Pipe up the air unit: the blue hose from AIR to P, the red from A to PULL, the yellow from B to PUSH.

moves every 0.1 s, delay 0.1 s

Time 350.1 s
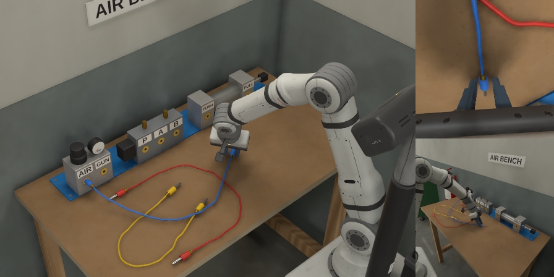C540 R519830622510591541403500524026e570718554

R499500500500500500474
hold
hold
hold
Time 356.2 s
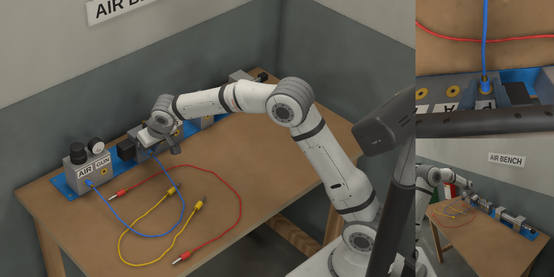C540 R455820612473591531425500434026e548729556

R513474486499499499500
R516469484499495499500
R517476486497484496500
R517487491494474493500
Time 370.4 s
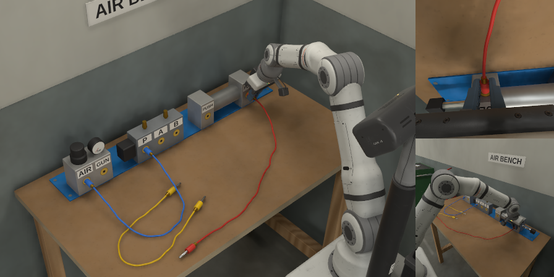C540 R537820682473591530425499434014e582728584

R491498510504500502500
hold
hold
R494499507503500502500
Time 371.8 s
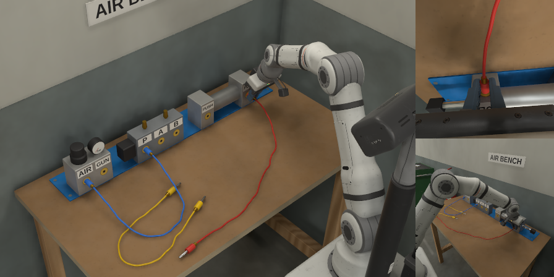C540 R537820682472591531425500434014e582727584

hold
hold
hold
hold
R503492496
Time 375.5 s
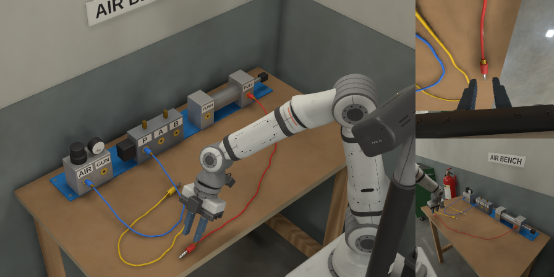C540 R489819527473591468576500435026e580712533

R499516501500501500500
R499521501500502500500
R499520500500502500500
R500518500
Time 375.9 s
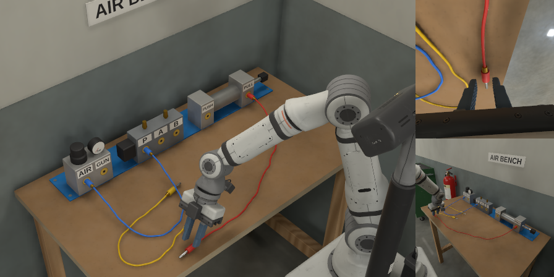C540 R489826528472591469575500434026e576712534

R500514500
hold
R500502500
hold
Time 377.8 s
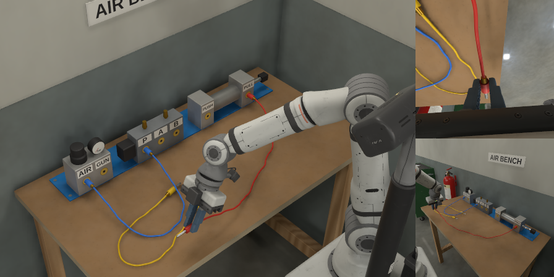C540 R489808528468591472567500425014e586710532

R498442514500516500500
R496456530500524500500
R494473547500531500500
R492492559500535500500
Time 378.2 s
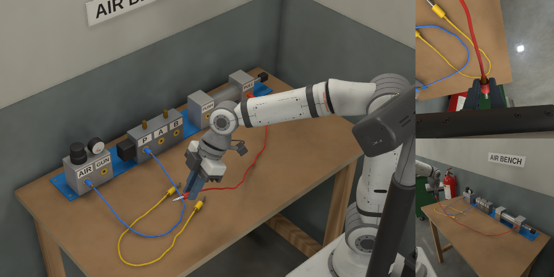C540 R487787537462591482542500409014e597709530

R492506563500536500500
R493517564500536500500
R494523564500535500500
R495528562501534500500
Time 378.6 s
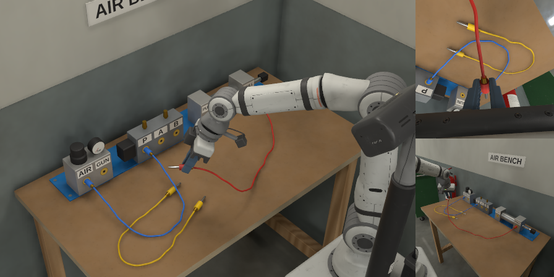C540 R484789564458591503492499400014e595709532

R495531559501532500500
R496535556500531500500
R496538554500529500500
R494537550501526500500
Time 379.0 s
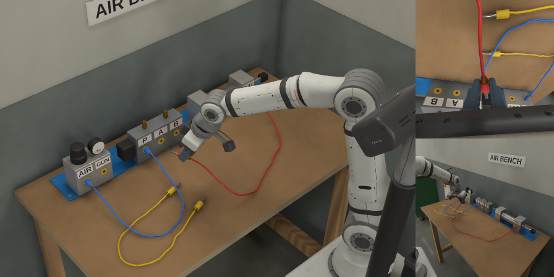C540 R483802588464591521448499415014e583711538

R492535545501522500500
R489530538500515500500
R486524532500509500500
R486517523
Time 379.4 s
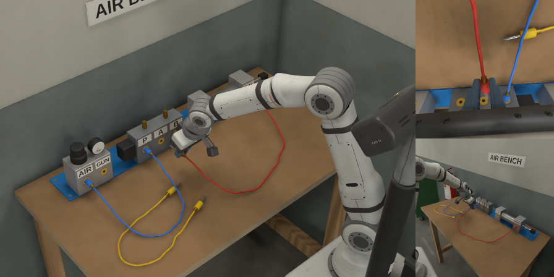C540 R479816606471591531427500432014e569716547

R489512515501502500500
R494506507
R498502502500500500500
hold
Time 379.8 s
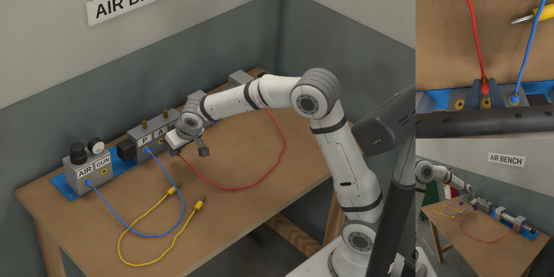C540 R475820612472591532424500434014e562721552

hold
R496500505
R493500510499500499500
R492500511
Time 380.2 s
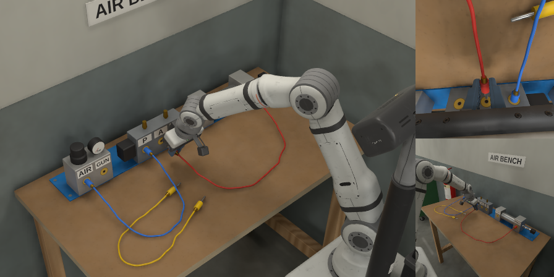C540 R474820613472591532425500434014e561721553

R492500510
R491499510
R490499511501500501500
R489499512
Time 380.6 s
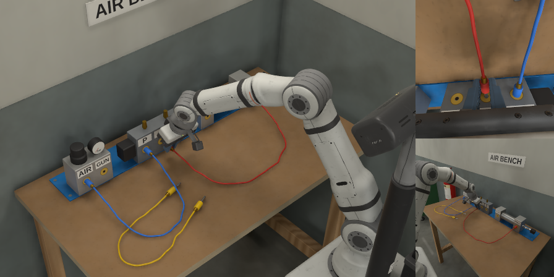C540 R470820618473591531425500434014e558724556

R488499514502500502500
R487499515
R487499515
R489498513
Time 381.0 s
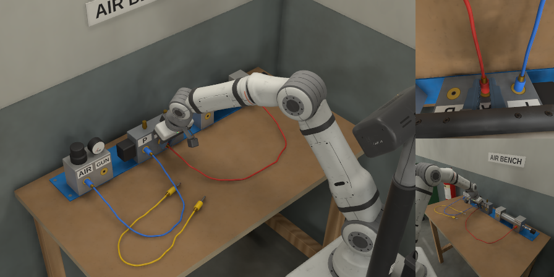C540 R467820621473591531425500434014e554726559

R491498511
hold
hold
hold
R495500507
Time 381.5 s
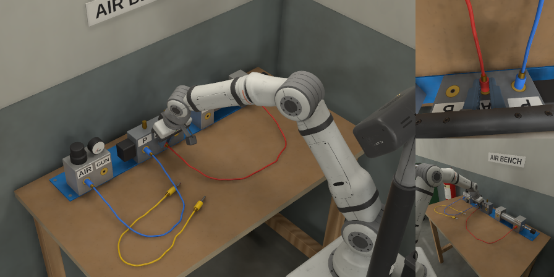C540 R466820622474591531425500434014e553727560

R497500504502500502500
R500501501501500501500
R502501499
R502501498500500500500
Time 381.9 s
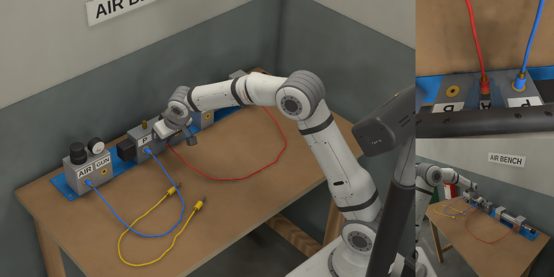C540 R466820622473591531425500434014e554727559

hold
hold
R501501499
R500501500499500499512
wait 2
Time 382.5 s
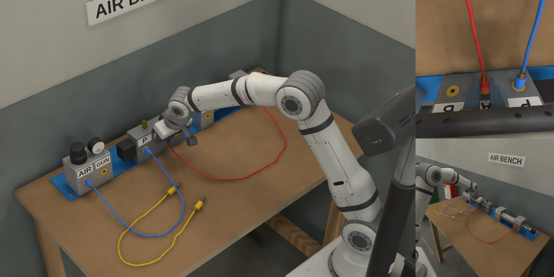C540 R466820622473591531425500434014e554727559

hold
hold
hold
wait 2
R504491496
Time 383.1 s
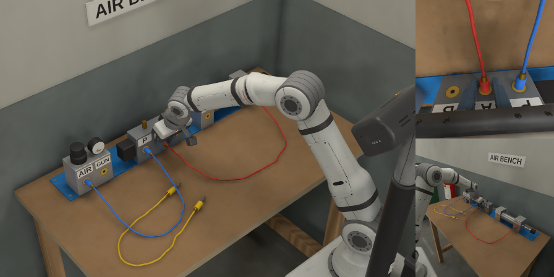C540 R466820622473591531425500434026e554727559

R507482491500501500500
R512471483500504501500
R514467477500509500500
R510475472500521500500
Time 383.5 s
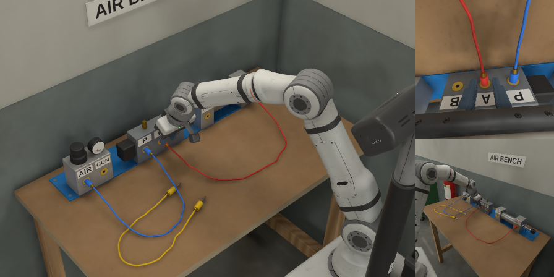C540 R470811617474591532422500437026e558723556

R505490469500532500500
R501501469500537500500
R501503469500538500500
R500504469500538500500
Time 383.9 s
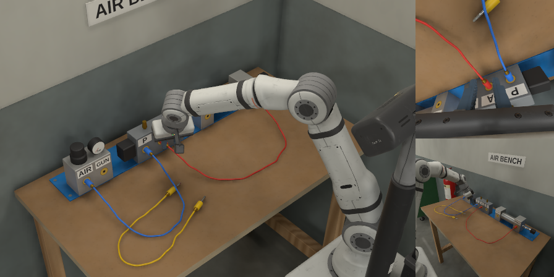C540 R472807604491591541403500478026e559721548

R500504468500538500500
R501504468499538500500
R500505467499537500500
R499514466500533500500
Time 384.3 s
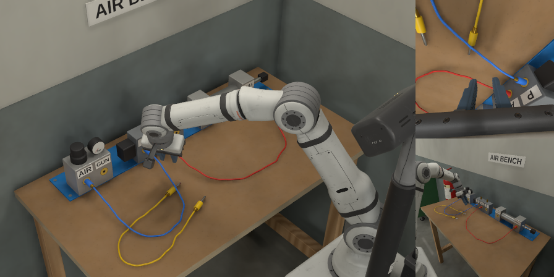C540 R472809591513591540405500533026e550725544

R499523467500526500500
R499524476500515500500
R499519486500506500500
R500511494
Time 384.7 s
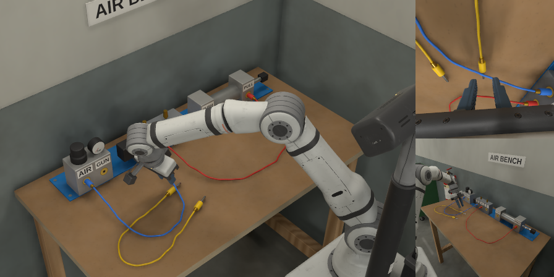C540 R472817579525590534420500560026e542730542

hold
hold
R500500500
R500501500
R499508500
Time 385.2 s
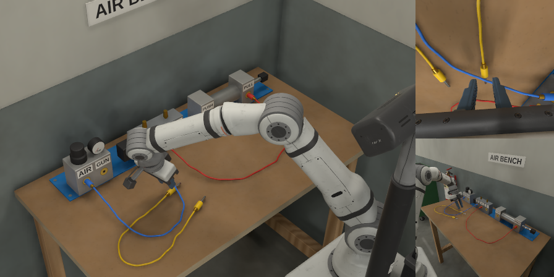C540 R472819578525591534421500561026e541731541

R498516500
R499520500500501500500
R500518500
R501515501
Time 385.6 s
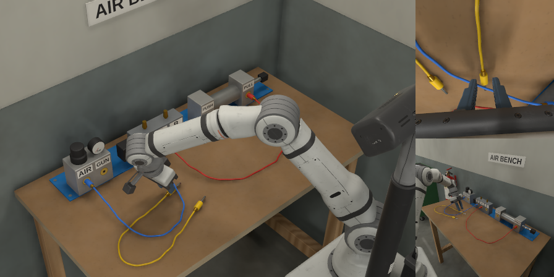C540 R471825578526591534421500561026e539732542

R502512503
R504507505
R505503506
R504500505
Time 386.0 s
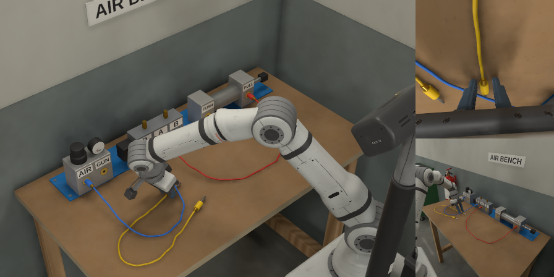C540 R472830579526591534421500561026e538734542

hold
hold
R500500499500500500474
hold
hold
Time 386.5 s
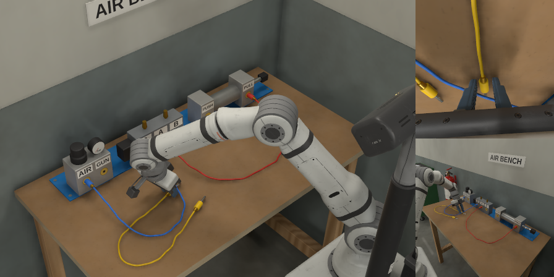C540 R473830581526591534421500561026e539733543

hold
hold
hold
hold
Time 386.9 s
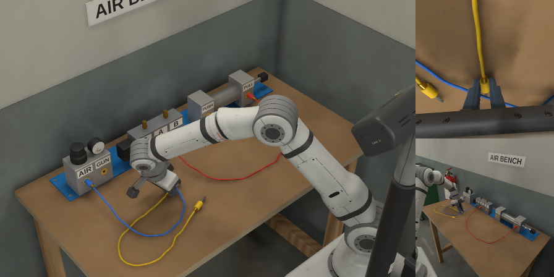C540 R473830580526591534421500561014e538733543

hold
R494499493
R488497485500499500500
R483490478500498500500
R482480477500495500500
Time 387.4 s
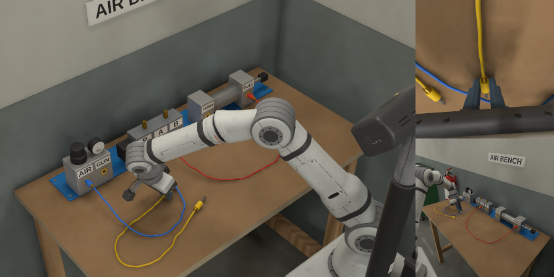C540 R470829576526591534420500561014e537734542

R488461486500489500500
R498448500500482500500
R512455520500474500500
R522474535500467500500
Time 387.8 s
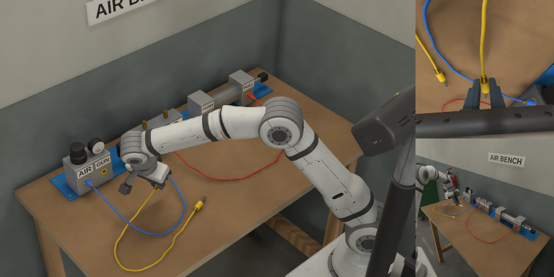C540 R466812573518591538410499543014e541730538

R527492544500463500500
R530500548500463500500
R530505548501463500500
R530507547501463500500
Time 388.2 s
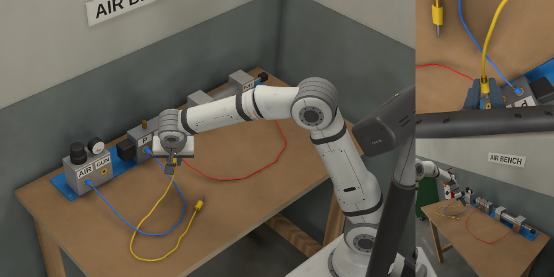C540 R478809592496591542400500492014e559719541

R528509545501464500500
R524511544501467500500
R514514541501474499500
R502517538501481499500
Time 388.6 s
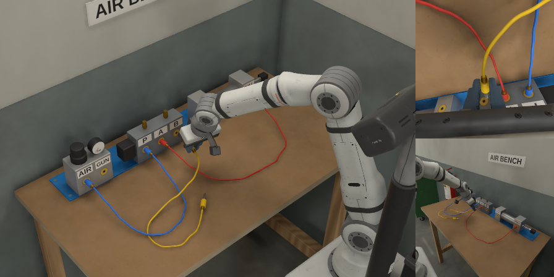C540 R489814611476591535416499445014e572715547

R492516530501489500500
R490512520
R493505509500499500500
R497502503
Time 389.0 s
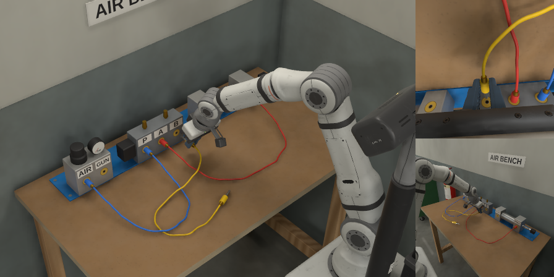C540 R486820622472591532424500434014e568719555

hold
hold
R496500505
R492500509
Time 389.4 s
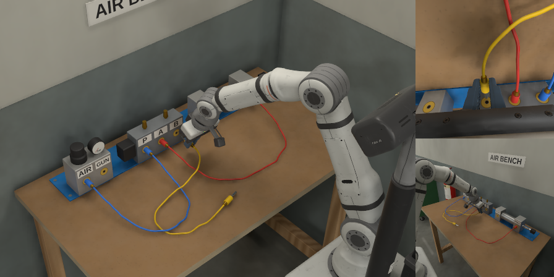C540 R486820622472591532425500434014e567719556

R491500510500500499500
R492499509
R492499510
R491499512500500501500
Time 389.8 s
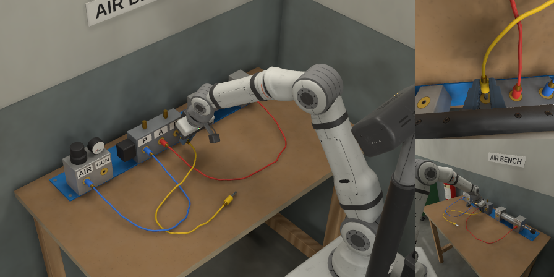C540 R482820626473591532424500435014e564721558

R489499513501500501500
R487499515502500502500
R485499516
R484499518503500503500
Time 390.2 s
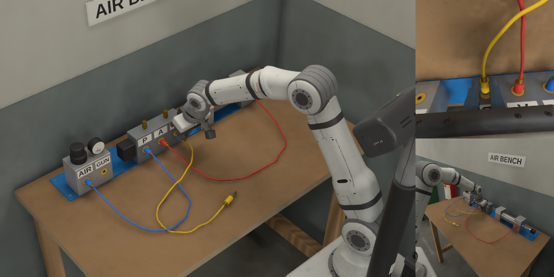C540 R480820629474591531425500434014e561724561

R485500517
R488502514
hold
R490503511
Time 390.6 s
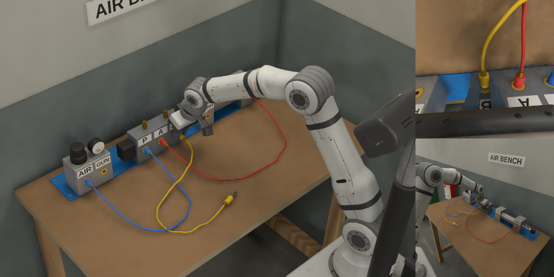C540 R478819632473591531424500434014e559725563

hold
hold
R495501505
R498499501503500503512
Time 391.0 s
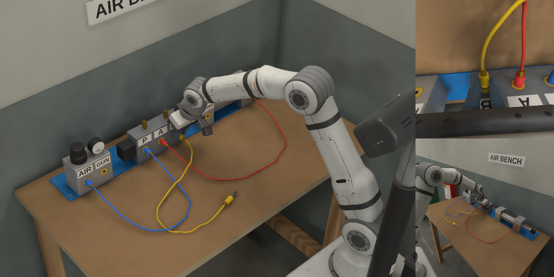C540 R477819632473591531424500435014e559725563

R499499500
hold
hold
hold
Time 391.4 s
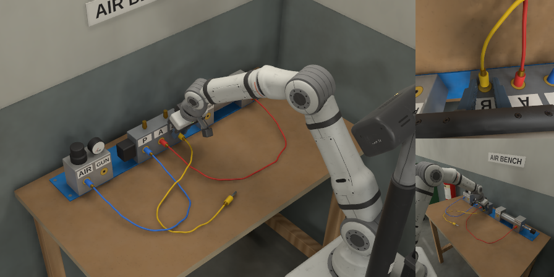C540 R477819632471590533424500435026e560724562

hold
R501500499
R504501496
R507502493499500499500
